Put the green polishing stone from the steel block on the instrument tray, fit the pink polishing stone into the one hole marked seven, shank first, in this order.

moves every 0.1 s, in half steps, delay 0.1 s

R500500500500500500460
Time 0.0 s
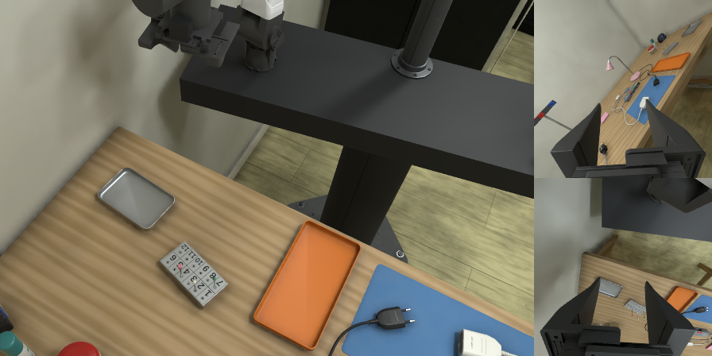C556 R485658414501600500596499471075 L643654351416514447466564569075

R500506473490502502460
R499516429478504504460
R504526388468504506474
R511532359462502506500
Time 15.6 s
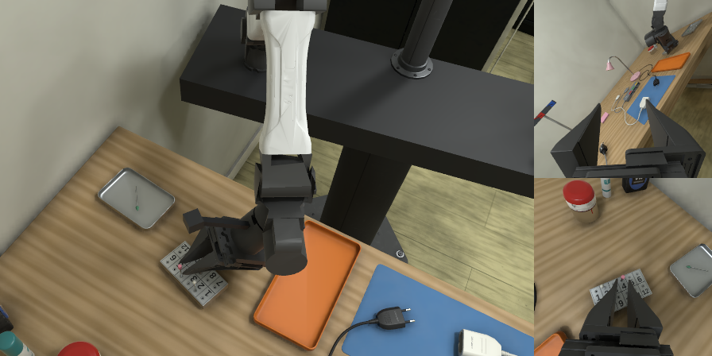C556 R479699336439579490472491596017 L643654352416514447466564569075

R490514493
R491514495
R493510496
hold
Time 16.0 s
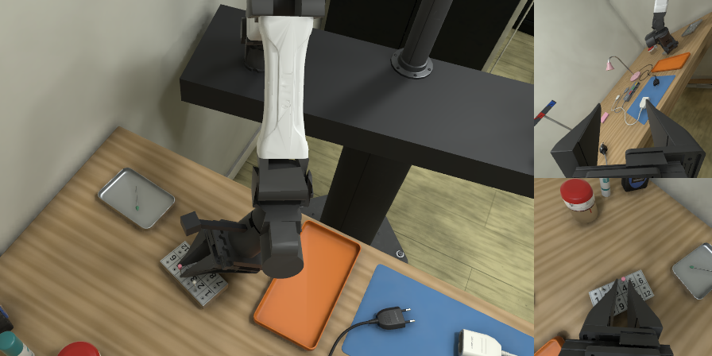C556 R478701336439579490473492596017 L643654352416514447466564569075

hold
hold
R497502497
hold
R497502497
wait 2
R497500497499500501489
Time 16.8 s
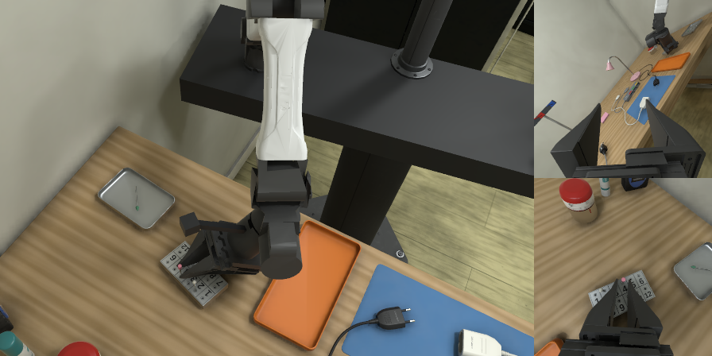C556 R478701335439579490473492596017 L643654352416514447466564569075

hold
hold
hold
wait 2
R497502497500500500495
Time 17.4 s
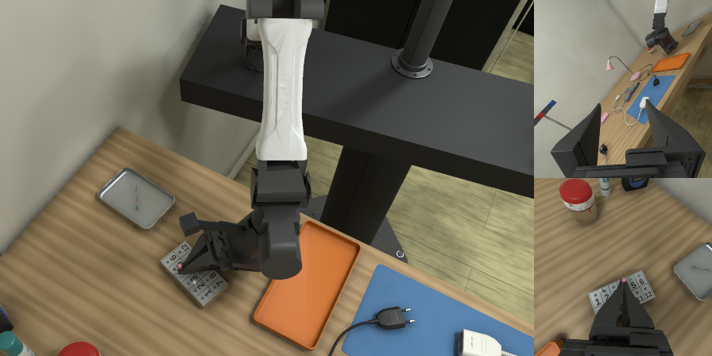C556 R478701335439579489473493596002 L643654352416514447466564569075

hold
hold
hold
hold
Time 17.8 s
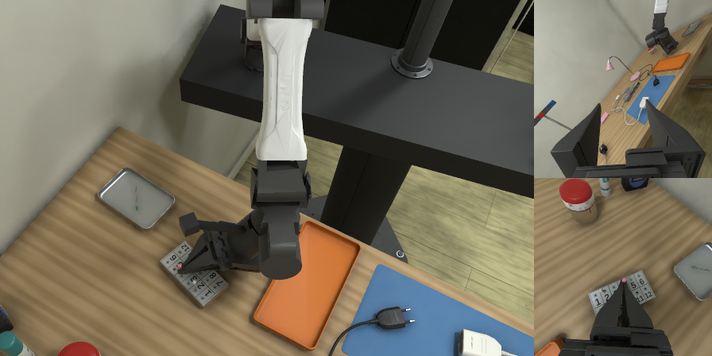C556 R478701335440579489474493596001 L643654352416514447466564569075

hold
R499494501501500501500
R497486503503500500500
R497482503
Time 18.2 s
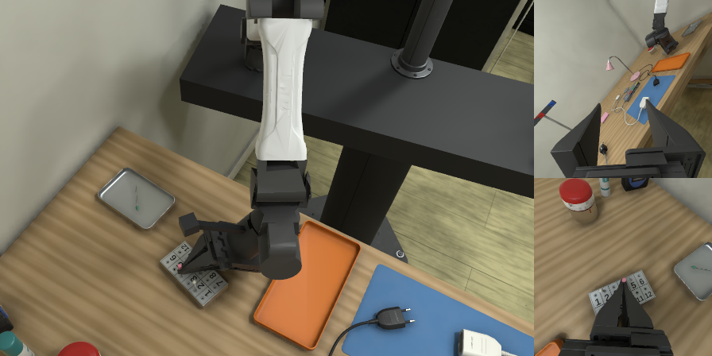C556 R478701335440579489473493596001 L643654352416514447466564569075

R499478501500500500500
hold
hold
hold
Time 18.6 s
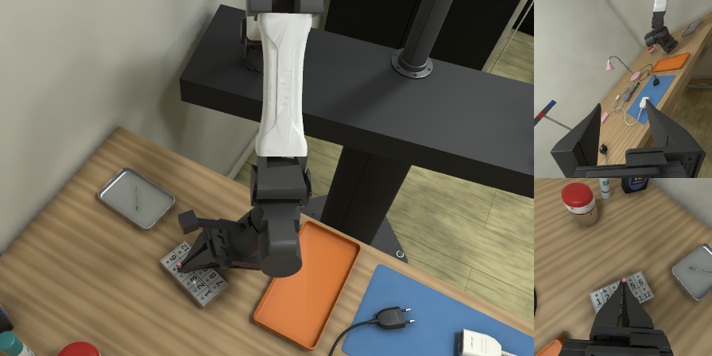C556 R478699335440579489473493596002 L643654352416514447466564569075

hold
R498492509506502500500
R499486516507502498500
R510476519506506500500
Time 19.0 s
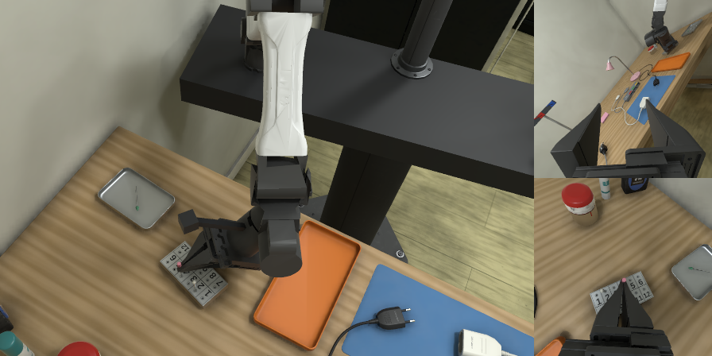C556 R478698335440579490474492596001 L643654352416514447466564569075

R524468519504508501500
R544474507504506501500
R561484495501502501500
R561494482500500503500
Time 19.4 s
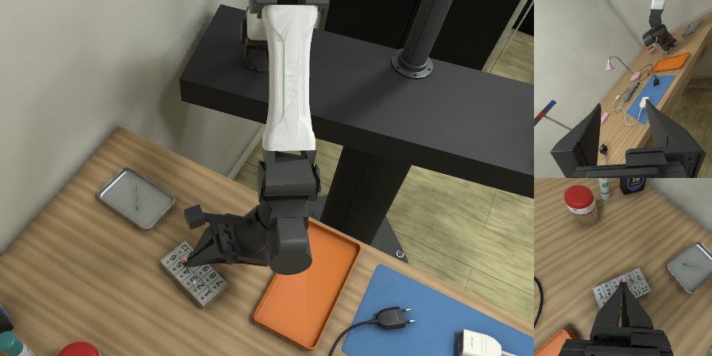C556 R483694335440579490474492596001 L643654352416514447466564569075

R551504476500500503500
R534506477497502503500
R518506483
R505508494
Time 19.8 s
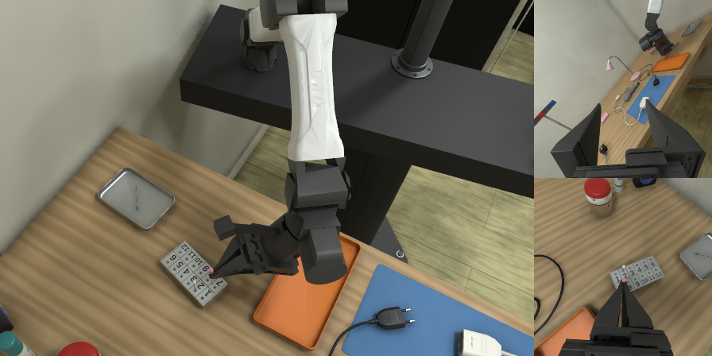C556 R491695330440580489473493596001 L643654352416514447466564569075

R500506500500502503500
R499504501
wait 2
R499504504
R499506507500500506500
hold
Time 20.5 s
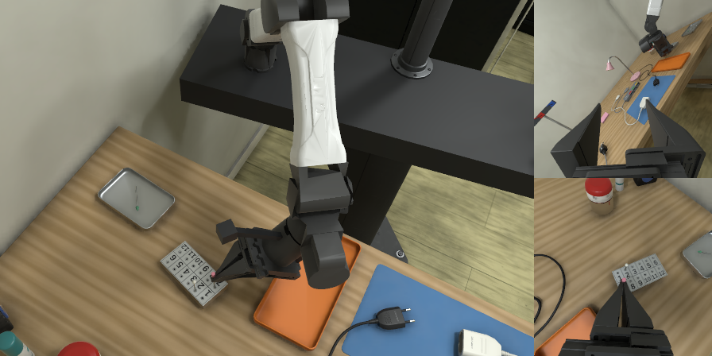C556 R491696330440579489473493596001 L643654352416514447466564569075

R499504504
hold
hold
R498502496
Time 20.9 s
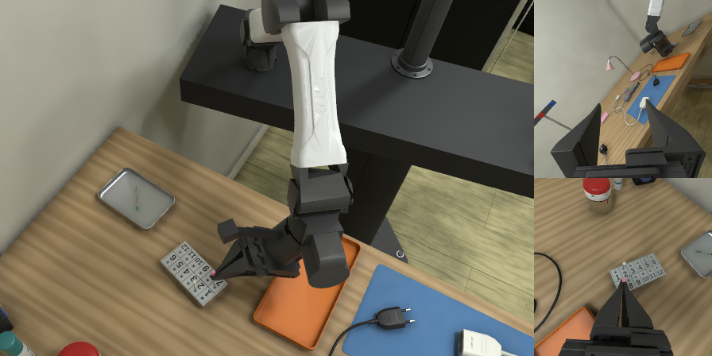C556 R491697331439579489473492596001 L643654352416514447466564569075

R500504494496502502500
R500506494
R498504493
R498504493
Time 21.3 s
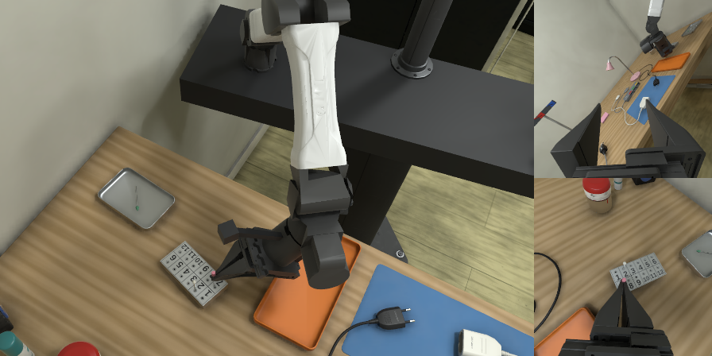C556 R491697331439579489473492596001 L643654352416514447466564569075

R500504494496500502500
R503504497
R504504498
hold
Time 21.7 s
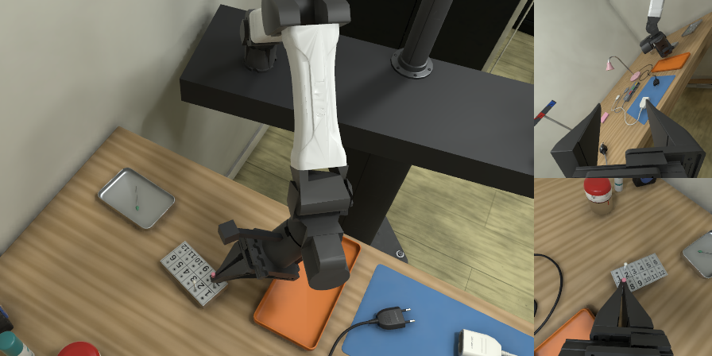C556 R491697331438578488473493596001 L643654352416514447466564569075

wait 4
R501496501
R503490503497500500500
R503488503
hold
hold
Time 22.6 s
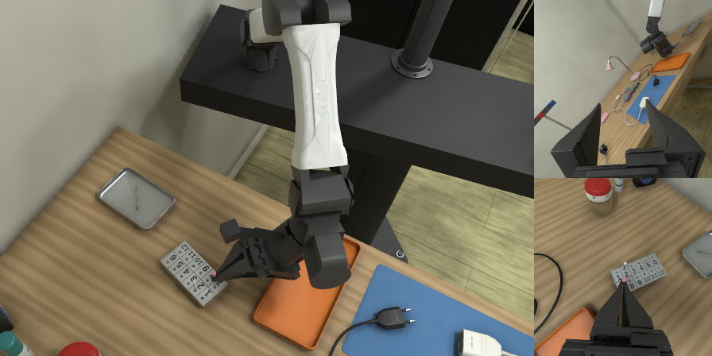C556 R492697331438578487473494596001 L643654352416514447466564569075

hold
R500500500499500501500
R500504497
R498506496497500503500
R497506495
R497506495
R498506496
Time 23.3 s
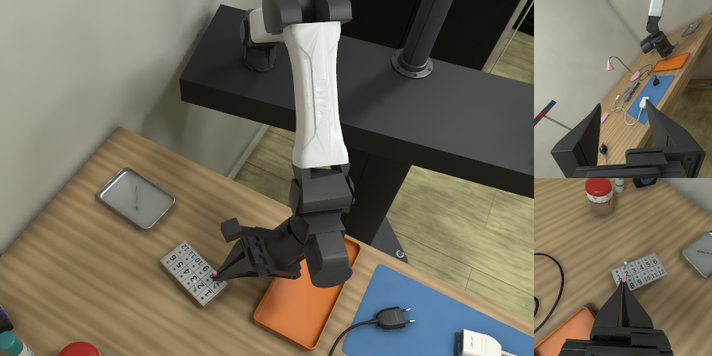C556 R492697331438578487472494596001 L643654352416514447466564569075

R499504499
R501504501
hold
hold
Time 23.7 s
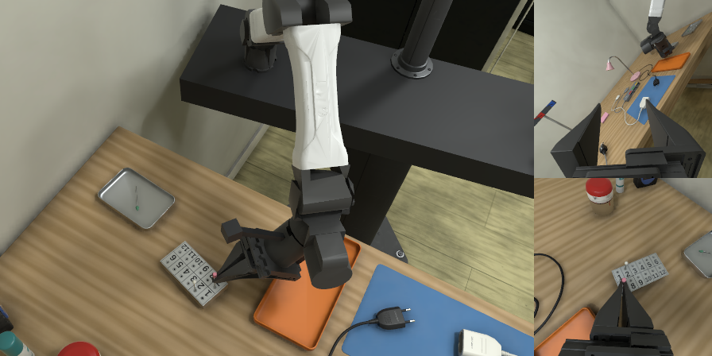C556 R492697330438577486472494596001 L643654352416514447466564569075

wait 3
R500496503
R499490504499502501500
R499488504
hold
hold
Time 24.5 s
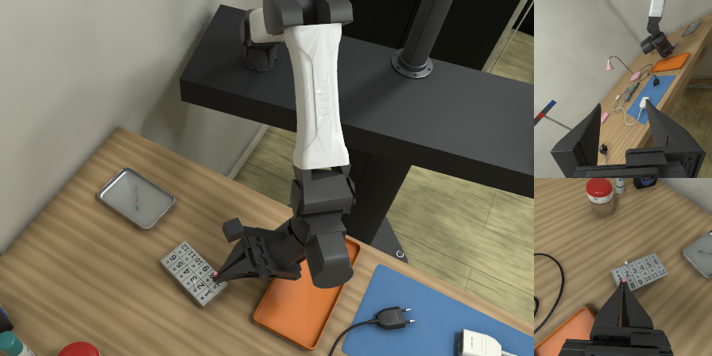C556 R492697331437577486472495596001 L643654352416514447466564569075

R497492503499500501500
hold
R499494501
hold
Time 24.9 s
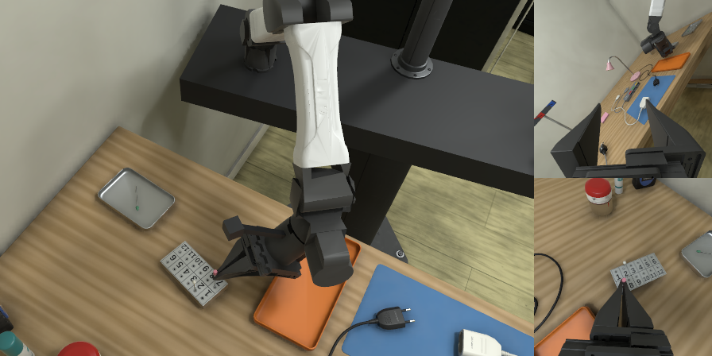C556 R492697331437577487472494596001 L643654352416514447466564569075

R497500500503502497500
R493506502505504494500
R493506502508504494500
R496512504
R499514504
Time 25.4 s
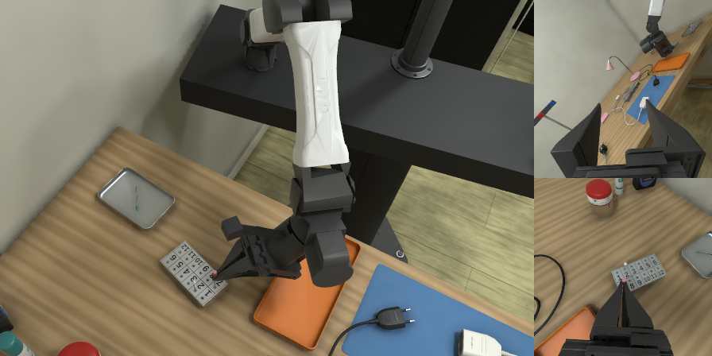C556 R491696331438578488474494596001 L643654352416514447466564569075

hold
R502510504503500497500
R503508505
hold
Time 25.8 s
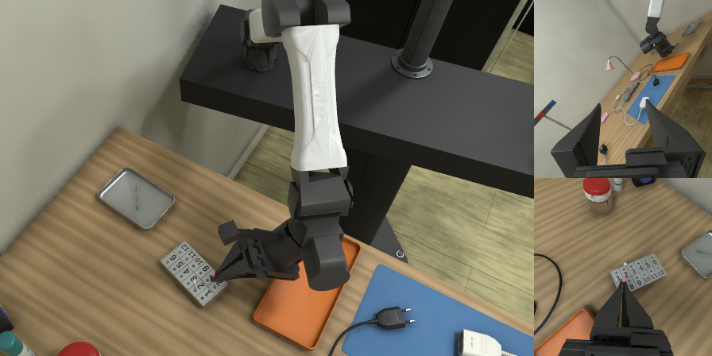C556 R490697331438578490474492596001 L643654352416514447466564569075

hold
hold
R502500507504500496500
R499492510
R506486505503500494500
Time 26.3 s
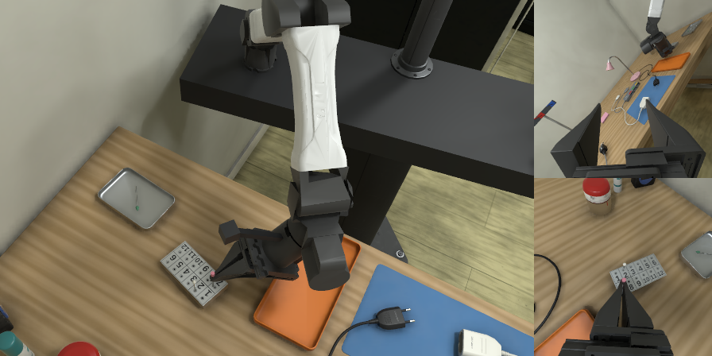C556 R490697331438578490474492596001 L643654352416514447466564569075

R515482498498500496500
R514490494
R505500494499500499500
R499506499
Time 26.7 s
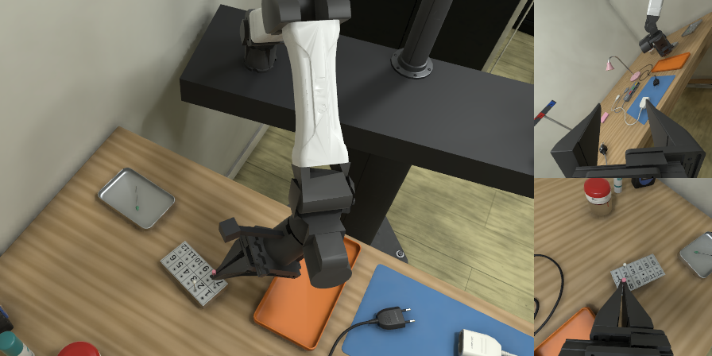C556 R492695331439578489473493596001 L643654352416514447466564569075

hold
R499508501
hold
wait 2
R501508496
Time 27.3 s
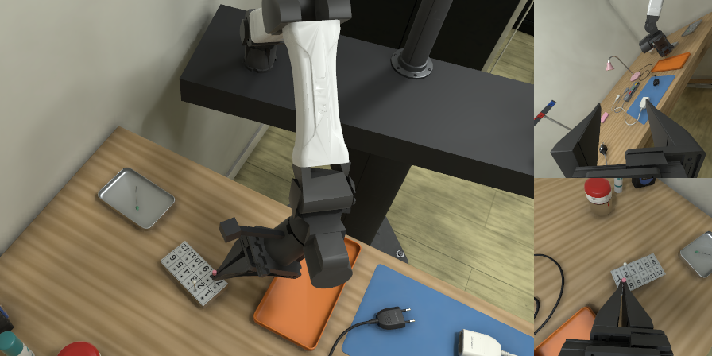C556 R491696331439578489474493596001 L643654352416514447466564569075

R501510496
R501512496
R501512496
hold
hold
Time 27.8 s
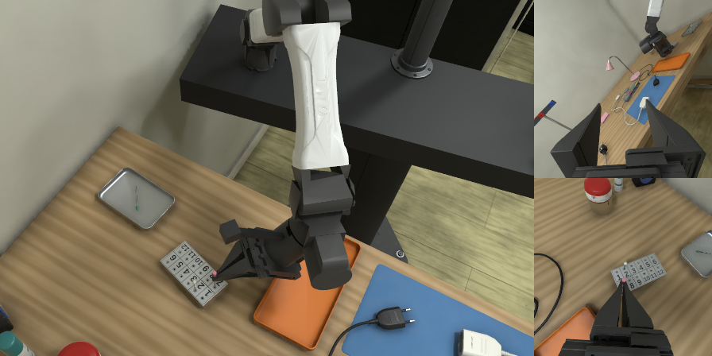C556 R491697331439578490474492596001 L643654352416514447466564569075

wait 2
R501506499
R500508497
R500510497
R500512497
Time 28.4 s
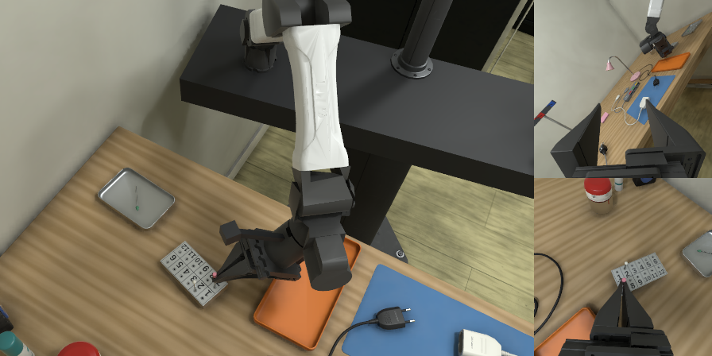C556 R491697331439578489474493596001 L643654352416514447466564569075

hold
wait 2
R501510499
hold
R501512499
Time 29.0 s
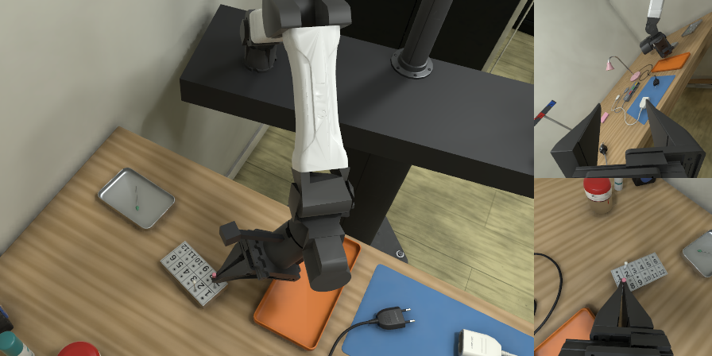C556 R491698331438578490474492596001 L643654352416514447466564569075

hold
hold
hold
R500510497499500499500
R501514496
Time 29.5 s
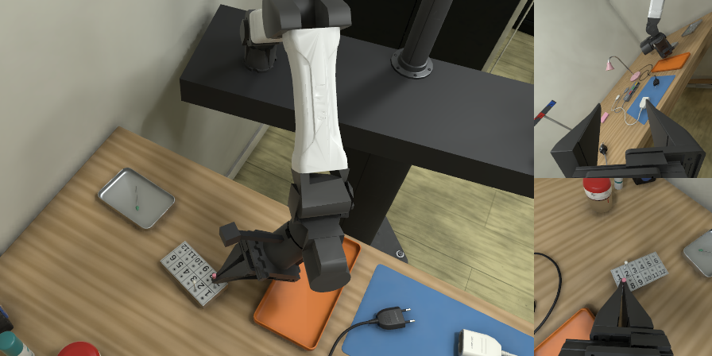C556 R491698331439578489474492596001 L643654352416514447466564569075

R500520497
R500522500
hold
hold
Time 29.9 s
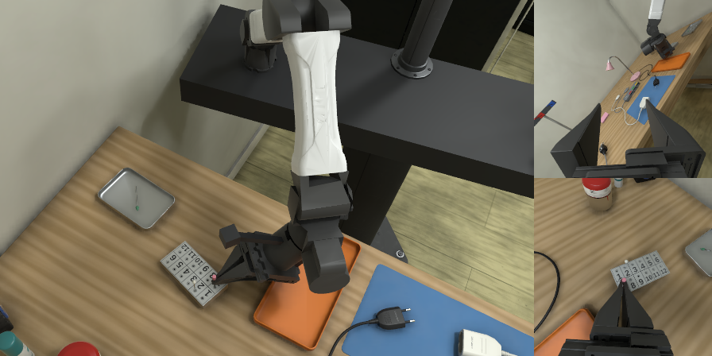C556 R491700331439578489474493596001 L643654352416514447466564569075

hold
R500508500501500499516
hold
hold
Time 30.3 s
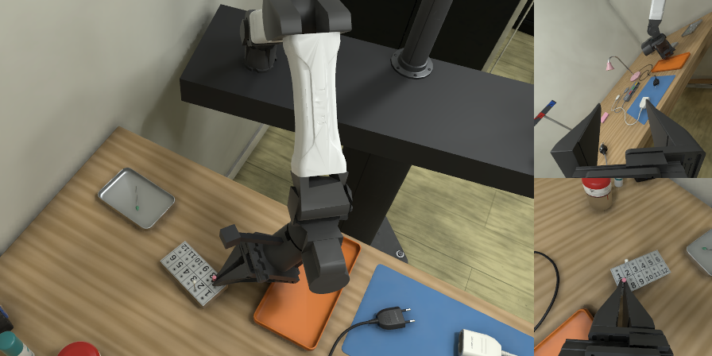C556 R491701331438578489474493596017 L643654352416514447466564569075

hold
R501504501
R506492511503502500500
R514478520506504500500
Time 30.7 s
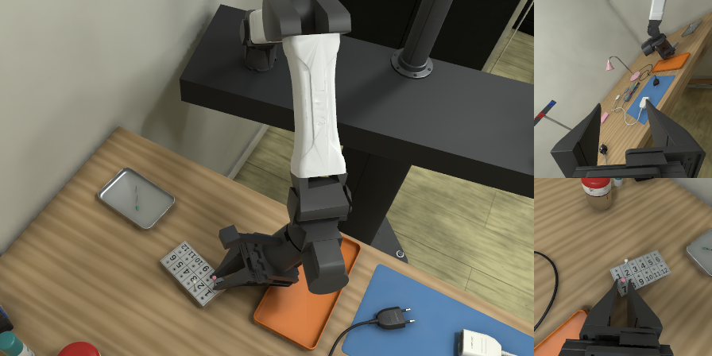C556 R491701331438578489474493596017 L643654352416514447466564569075

R523464523
R531452522503504500500
R534450522503504500500
R534452525
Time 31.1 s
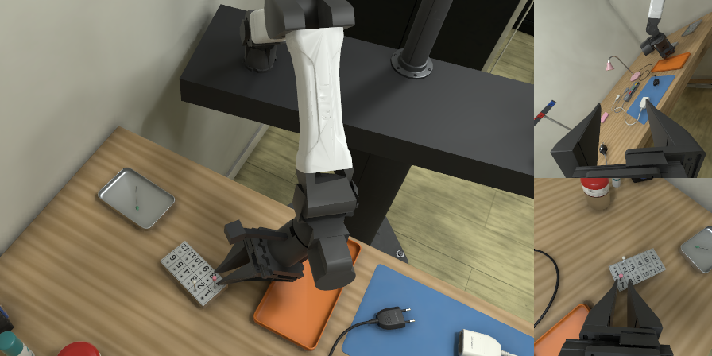C556 R494696332438578490474492596017 L643654352416514447466564569075

R534450534507506501500
R536444540510508501500
R546430536507506501500
R557420527504504498500
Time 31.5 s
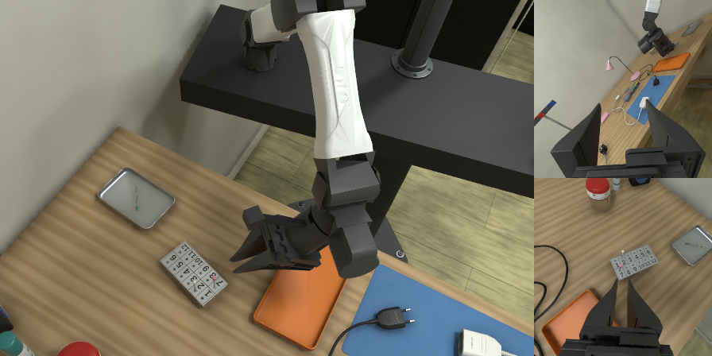C556 R500689335438578491475491596017 L643654352416514447466564569075

R562420515499502499500
R559430510496500496500
R540452509497500497500
R522472512
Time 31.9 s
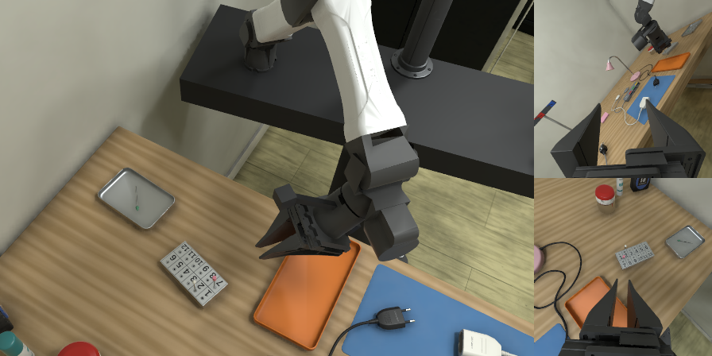C556 R509678335438578489474493596017 L643654352416514447466564569075

hold
hold
hold
hold
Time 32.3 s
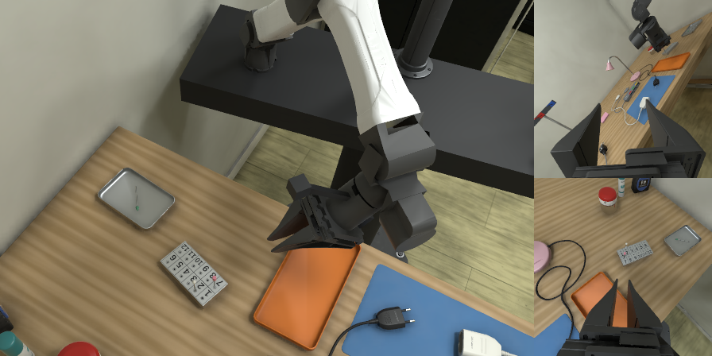C556 R511676336438578489473493596017 L643654352416514447466564569075

hold
hold
hold
hold
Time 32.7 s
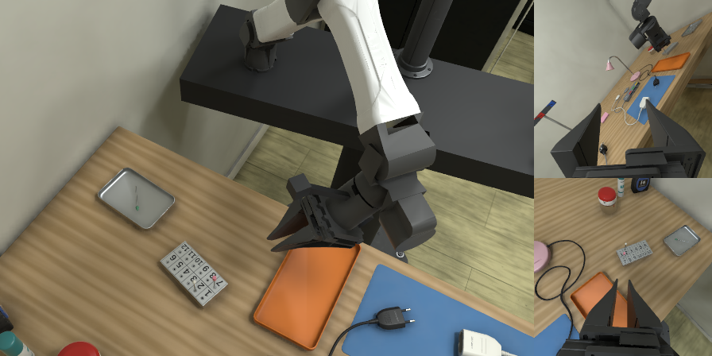C556 R511676336438578489474493596017 L643654352416514447466564569075

hold
hold
hold
hold
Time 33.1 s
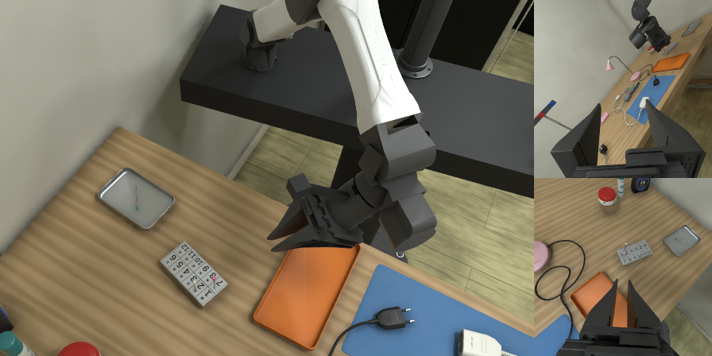C556 R511676336438578489474493596017 L643654352416514447466564569075

done
